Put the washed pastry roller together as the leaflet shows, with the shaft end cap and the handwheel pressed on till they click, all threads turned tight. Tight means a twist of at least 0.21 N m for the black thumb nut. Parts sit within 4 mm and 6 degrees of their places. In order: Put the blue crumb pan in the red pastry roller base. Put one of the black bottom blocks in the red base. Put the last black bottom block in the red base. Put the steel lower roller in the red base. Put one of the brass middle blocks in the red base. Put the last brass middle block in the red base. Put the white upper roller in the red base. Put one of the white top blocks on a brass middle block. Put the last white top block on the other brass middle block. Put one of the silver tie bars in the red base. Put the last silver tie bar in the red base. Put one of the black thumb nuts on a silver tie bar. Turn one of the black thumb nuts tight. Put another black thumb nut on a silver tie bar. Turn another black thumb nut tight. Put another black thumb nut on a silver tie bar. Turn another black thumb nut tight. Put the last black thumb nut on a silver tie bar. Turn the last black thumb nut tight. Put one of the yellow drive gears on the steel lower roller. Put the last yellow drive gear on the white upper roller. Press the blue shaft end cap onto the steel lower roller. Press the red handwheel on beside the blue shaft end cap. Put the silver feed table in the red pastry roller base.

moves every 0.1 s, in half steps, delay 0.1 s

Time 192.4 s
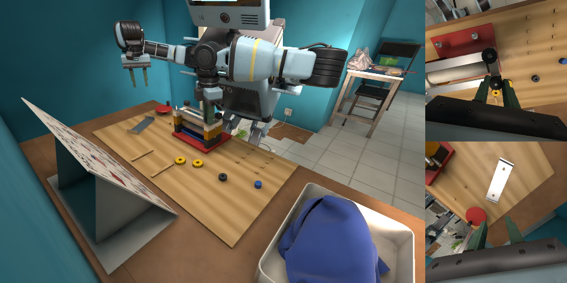C534 R423578468500600500406500467039e399547537 L500586400500600499520499402027e574537379

L500500500500604500500e499510497
L500500500500606500500
L500500500500606500500
L500500500500604500500
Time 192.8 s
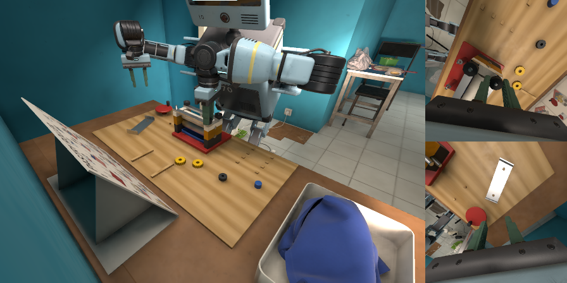C534 R423578468500600500406500467039e399547537 L500586400500600499452499412027e574539379

L500500500500604500500
L500500500500606500500e501510498
L500500500500604500500
L500500500500604500500
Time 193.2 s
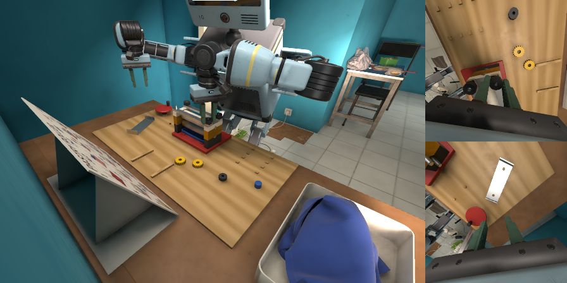C534 R423578468500600500406500467039e399547537 L500586400501600499404500473027e573542378

L500500500500606500500
L500500500500606500500e498508499
L500500500500604500500
L500500500500604500500
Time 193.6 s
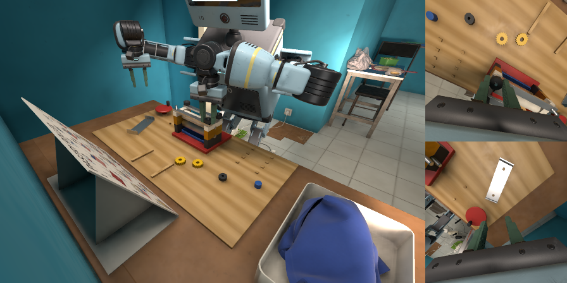C534 R423578468500600500406500467039e399547537 L500586400501600498414501550027e573545378

L500500500500604500500
L500500500500604500500
L500500500500598500500e498508499
L500500500500560500500
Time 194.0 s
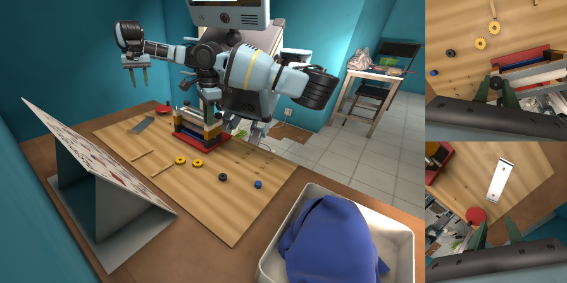C534 R423578468500600500406500467039e399547537 L500586400500600498485502599027e572548377

L500500500500520500500
L500500500500504500500
hold
L500500500500494500510
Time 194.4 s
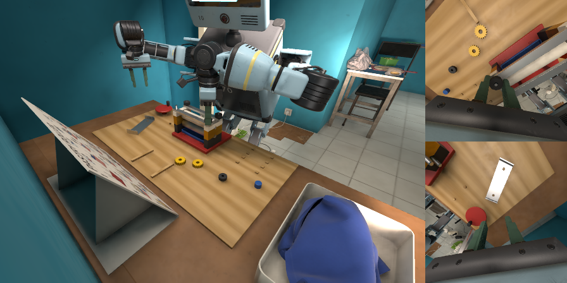C534 R423578468500600500406500467039e399548537 L500586400500600498503502600027e572549377

L500500500500458500508
L500500500500420500500
L500500500500404500500e506486501
L500500500502402501500
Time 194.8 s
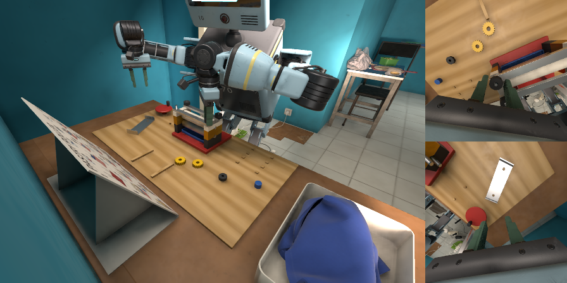C534 R423578468500600500406500467039e399547537 L500586400500600498463502593035e572547378

L500498500500402500500
L500500500500402500500
L500500500500402500500e506486501
L500500500500400500500
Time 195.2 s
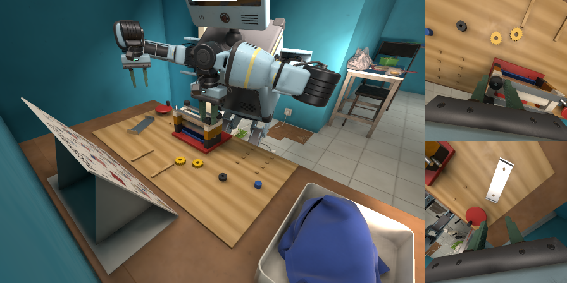C534 R423578468500600500406500467039e399547537 L500586400500600499409501542035e573545378

L500498500500400500500
L500500500500402500500
L500500500500402500500e506484502
L500500500500402500500
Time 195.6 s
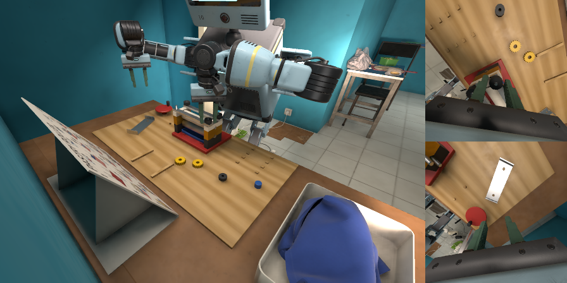C534 R423578468500600500406500467039e399547537 L500586400501600499405500468035e573542378

L500500500500402500500
L500500500500402500500
L500500500500402500500e506484502
L500500500500402500500
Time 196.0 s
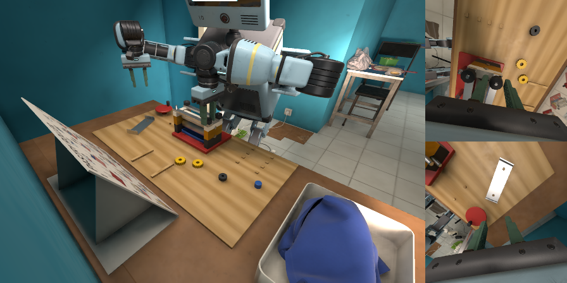C534 R423578468500600500406500467039e399547537 L500586400501600499444500417035e573540379

L500500500500402500500
L500500500500402500500
L500500500500402500500e505482504
L500500500500408500500
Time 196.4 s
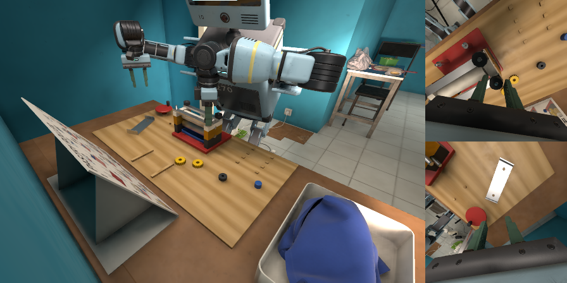C534 R423578468500600500406500467039e399547537 L500586400500600499525499403035e574536380

L500498500500442500500
hold
hold
hold
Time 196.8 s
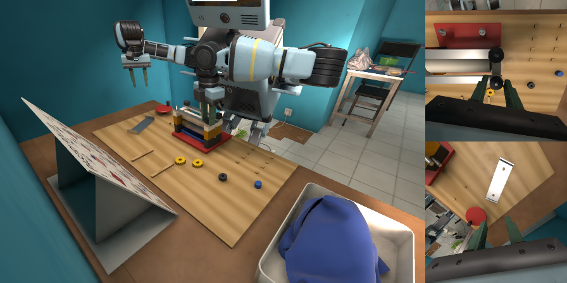C534 R423578468500600500406500467039e399547537 L500586400500600500557500418035e575534380

L500500500500506500481
L500500500500518500500
L500500500500550500500
L500500500500580500500e496508498
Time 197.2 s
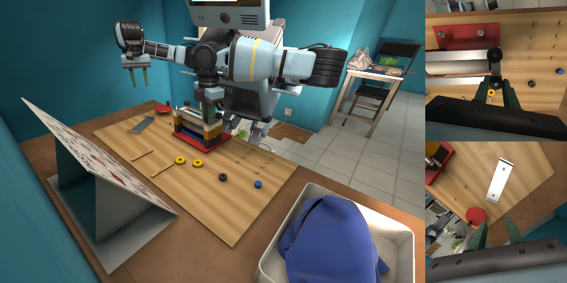C534 R423578468500600500406500467039e399547537 L500586400500600499552499414027e575535380

L500500500499594502500
L500500500499596502500
L500500500500596500500
L500500500500596500500e496510498
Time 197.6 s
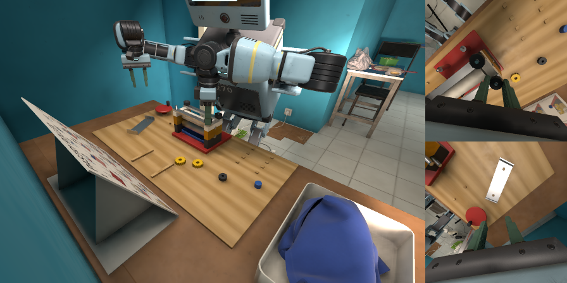C534 R423578468500600500406500467039e399547537 L500586400500600499488499401027e574538379

L500500500500596500500
L500500500500598500500
L500500500500598500500
L500500500500596500500e499512497
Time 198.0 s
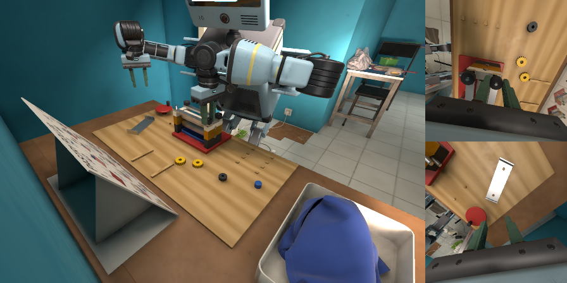C534 R423578468500600500406500467039e399547537 L500586400500600499418500442027e573542378

L500500500500596500500
L500500500500596500500
L500500500500586500500e498506499
L500500500500576500500
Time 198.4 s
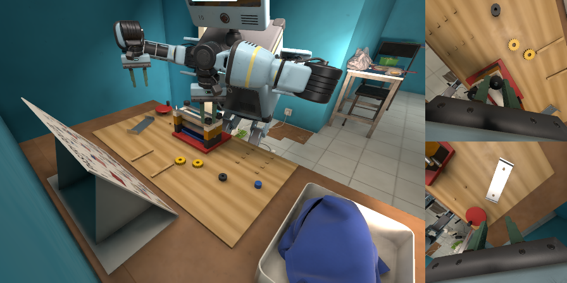C534 R423578468500600500406500467039e399547537 L500586400501600499401501511027e573544378

L500500500500562500500
L500500500500550500500
L500500500500538500500
L500500500500526500500
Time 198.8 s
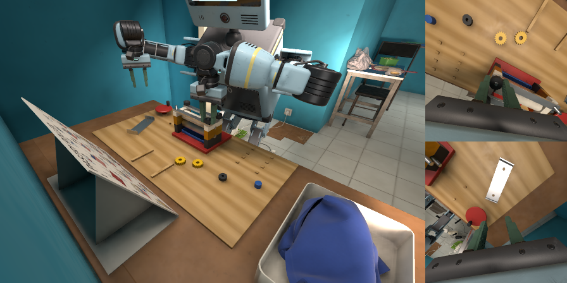C534 R423578468500600500406500467039e399547537 L500586400501600499415501552027e572546378

L500500500500514500500
hold
hold
L500500500500530500500
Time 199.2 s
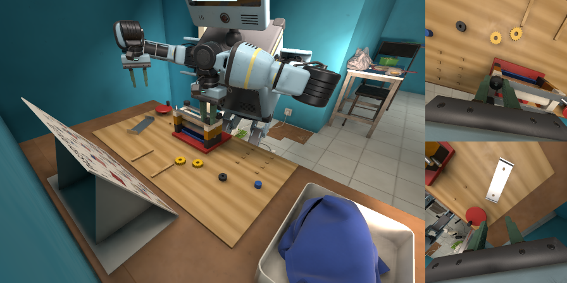C534 R423578468500600500406500467039e399547537 L500586400501600499420501560027e572546378

L500500500500560500500
L500500500500556500500
L500500500500538500500e500500500
L500500500500522500500
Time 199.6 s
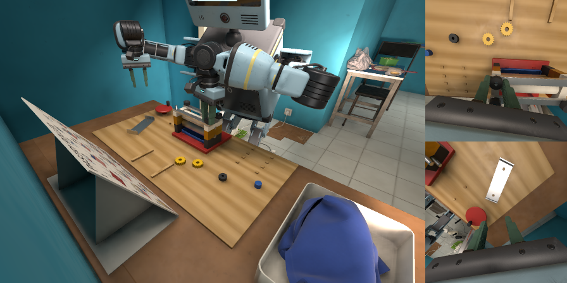C534 R423578468500600500406500467039e399547537 L500586400500600499444501583027e572547378

hold
hold
L500500500500516500500
L500500500500528500500
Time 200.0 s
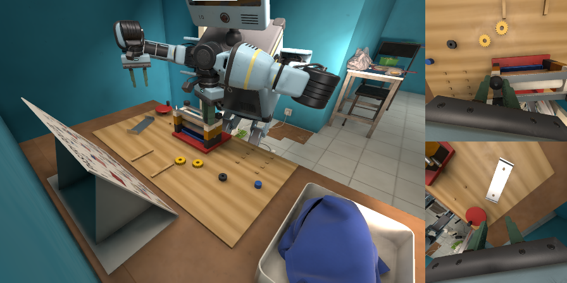C534 R423578468500600500406500467039e399547537 L500586400500600498451502587026e572547378

L500500500500522500500
hold
hold
L500500500500522500500
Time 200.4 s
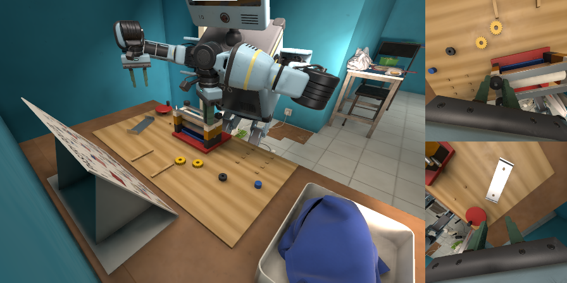C534 R423578468500600500406500467039e399547537 L500586400500600499462501592025e572548378

L500500500500542500500
L500500500500540500500
L500500500500530500500
hold
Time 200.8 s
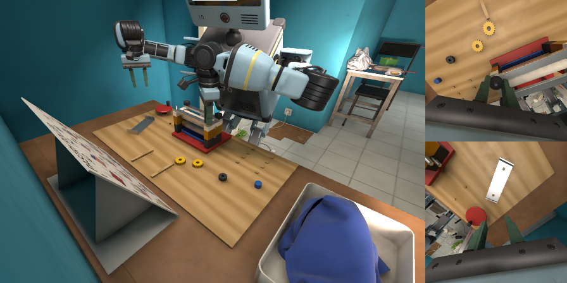C534 R423578468500600500406500467039e399547537 L500586400500600499484501599025e572549377

hold
L500500500500504500500
hold
L500500500500504500514
hold
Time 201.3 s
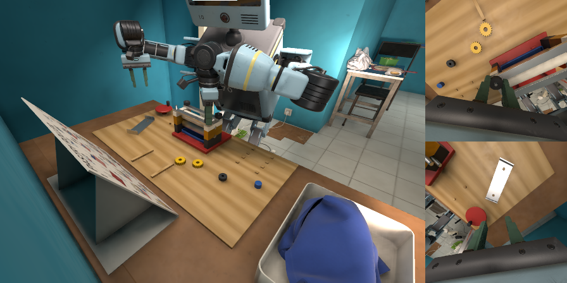C534 R423578468500600500406500467039e399547537 L500586400500600499488501599025e572549377

hold
hold
R501500498
R506502492500496500500 L500492500
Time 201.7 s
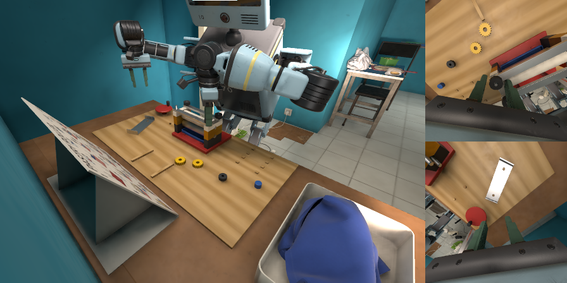C534 R423578468500600500406500467039e399547537 L500586400500600499489501599039e572549377

R511504481500492500500 L503482499
R521508461500486500500 L505464498500494500500e507464503
R534512443500478500500e497486436 L512450497500486500500e518440508
R543518425500470500500 L533446490500478500500e535450504
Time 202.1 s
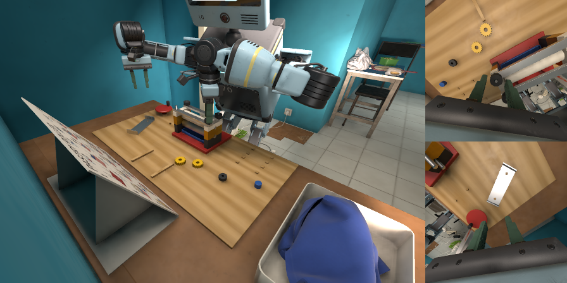C534 R427580462500600500409500459039e398546527 L501580400500600499486501599039e574541378

R550520410500466500500 L555452485500470500500e553472499
R555524404500464500500 L580468476500462500500e583476499
R556524402500462500500 L600484470500458500500e609472506
R555524404499462502500 L612492468501458498500e618488510
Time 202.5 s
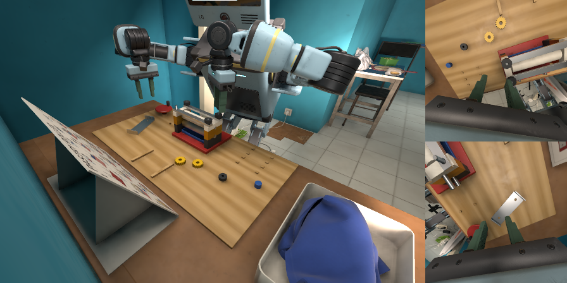C534 R438584442500600501422500437039e401544504 L515572396500600498462501592039e592535379

R555522404498462499500 L615496467501458498500e616508513
R555522404498462499500 L615500467500456500500e618520521
R556524402498464499500 L615500467500456500500e614522530
R556524402498464499500 L612502468501458498500e606522537
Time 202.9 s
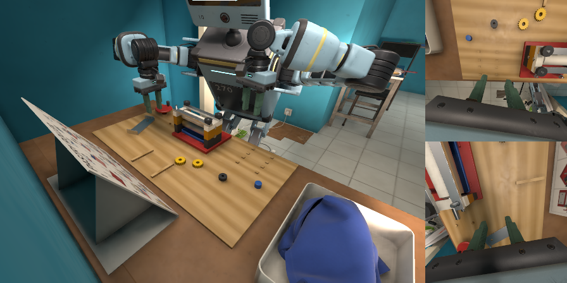C534 R450589421500600501444500417039e410545481 L541571388500600499434501575039e618538383

R553524403499462502500 L605504469501462498500
R551524407499464502500 L583506475500470500500
R548524414498468499500 L563510481500476500500
R537526431498474499500 L537510490501486498500
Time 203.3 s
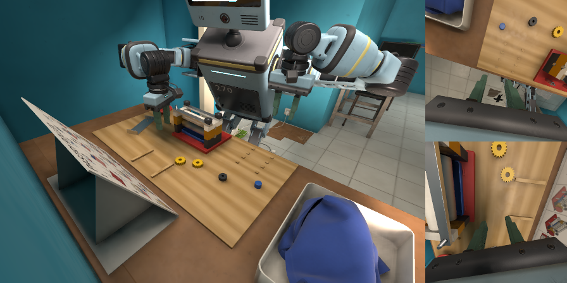C534 R460594402499600501466501406039e421547467 L560572383500600499418500557039e632543390

R525524448497480501500 L515508496501494498500
R515518470498488499500 L503506497
R506512487498494499500
R500506496
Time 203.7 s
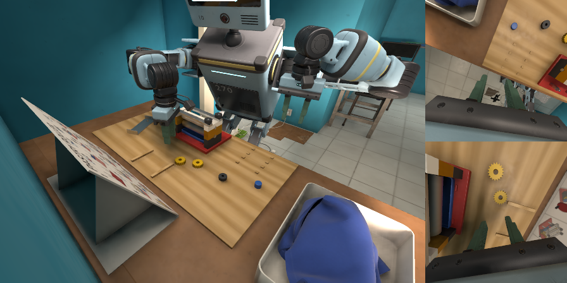C534 R467599390500600501481501402039e432550457 L565574381500600500414500551039e637545392

hold
hold
hold
B500503500
B500507500
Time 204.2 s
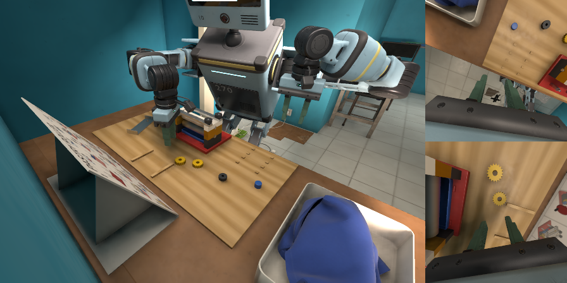C534 R467600390499600500482500402039e431551457 L565574381500600500414500551039e637545392

L502500501 B500513500
B500518499
L503500499 B500523499
B500526500
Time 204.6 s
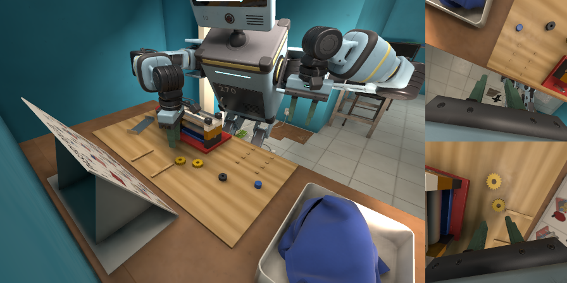C534 R473600386500600500482500402039e438551454 L571574377500600500414501551039e643545388

B500529500
B500532499
B500535499
B500536499
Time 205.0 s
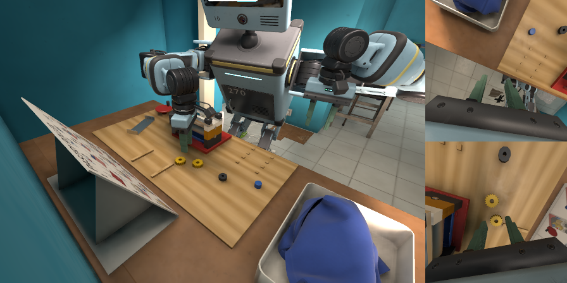C534 R485600379499600500481500402039e450551446 L583574370500600500414501551039e655545380

B500536499
R500500500 B500535499
B500534499
B500532499
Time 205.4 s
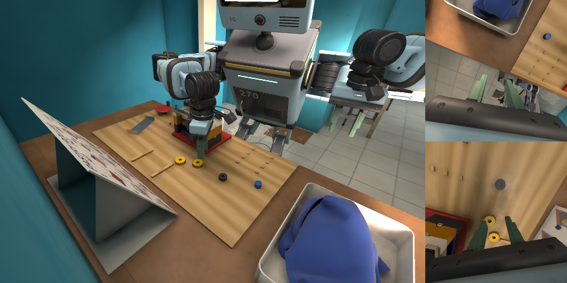C534 R497600371499600500481500402039e460551440 L595574362500600500414500551039e665545374

B500529500
B500526500
B500522499
B500518499
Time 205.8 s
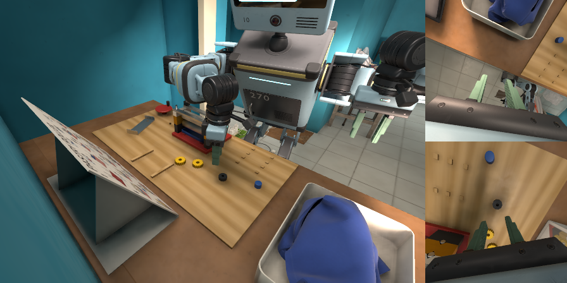C534 R507600365499600500481500402039e471551433 L605574356500600500414500551039e676545367

B500513500
B500508500
hold
hold
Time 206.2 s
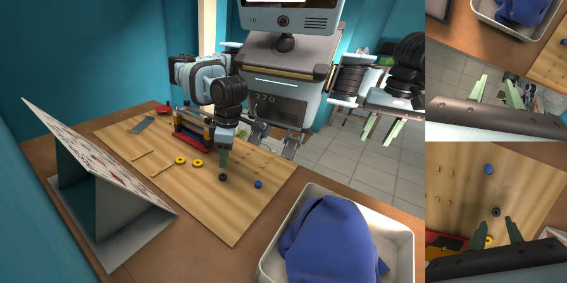C534 R512600362499600500481500402039e477551430 L610574353500600500414500551039e681545363

hold
R500508500
R503516499
R501524498
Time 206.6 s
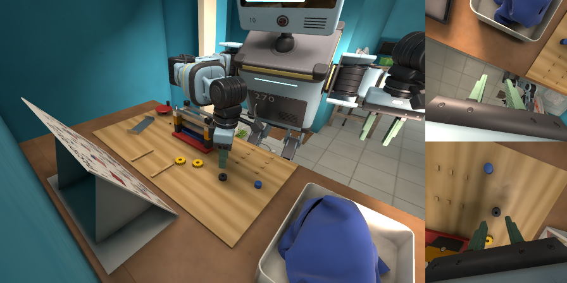C534 R511601362499600500481500402039e476551430 L609574353500600500414500551039e681545363

R500528500
R500526500
R500518500
R500508500
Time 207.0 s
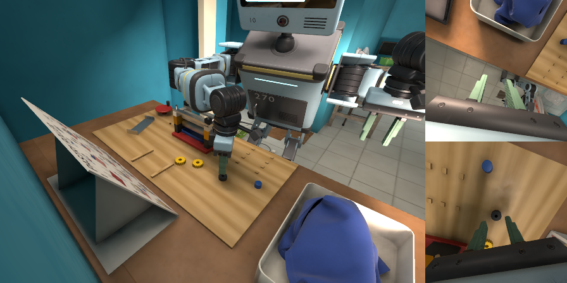C534 R511606362499600500481500402039e476554430 L609574353500600500414500551039e681545363

hold
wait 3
R500508500
R500518500
R500528500
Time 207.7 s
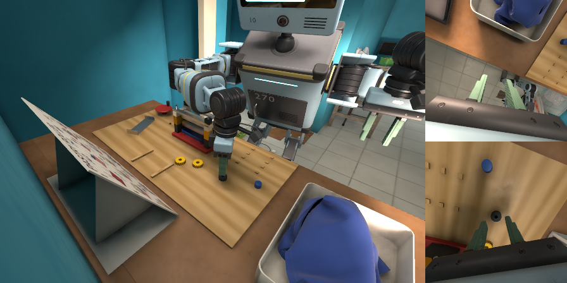C534 R511608362499600500481500402039e476555430 L609574353500600500414500551039e681545363

R500534500503498499500
R500534500
R500528500500500500500
R500518500
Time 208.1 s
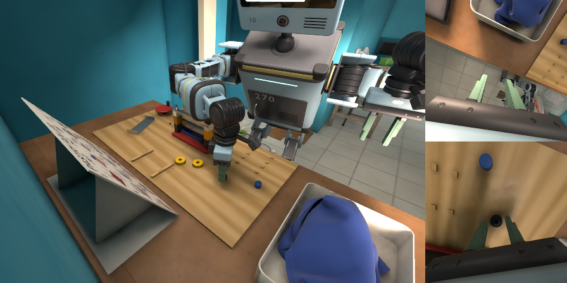C534 R511615362500600501482501402039e476559430 L609574353500600500414500551039e681545363

R500508500
hold
hold
R500500500500500500472
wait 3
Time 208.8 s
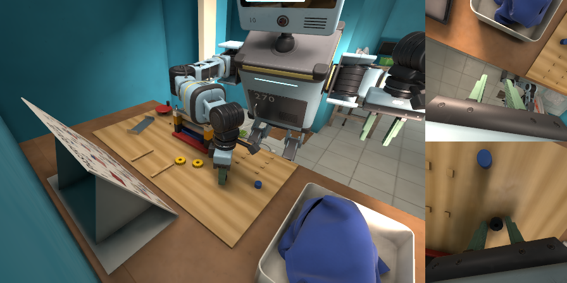C534 R511617362500600501482501402039e476560430 L609574353500600500414500551039e681545363

hold
hold
hold
hold
